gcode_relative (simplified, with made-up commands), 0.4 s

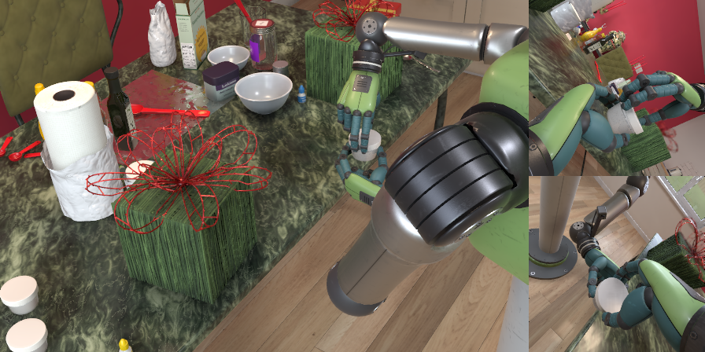R 563 -128 128, 2 1 -100, -57 82 0, 60, tips 15 10 124, 24 85 125, 6 84 125, -10 41 64, -21 40 58. L 559 -125 96, 69 -68 26, -70 -71 0, 47, tips 15 -16 124, 24 -79 125, 6 -77 126, -10 -43 56, -22 -42 51. Camera -319 687 932, 68 -43 -60, -57 -82 -6

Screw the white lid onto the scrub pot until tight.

T1 G91 G1 X0.2 Y-0.4 Z0.0 A0.1 B0.0 C-5.4 S44.1
T1 M100 (thumb) 0.0 2.9 -1.6
T1 M100 (index) -0.9 -4.1 -0.9
T1 M100 (middle) 0.0 -3.1 -0.2
T1 M100 (ring) 0.1 0.0 -3.5
T1 M100 (little) -0.4 -0.4 -3.2
T2 G91 G1 X0.0 Y0.0 Z0.0 A0.0 B0.0 C0.0 S32.6
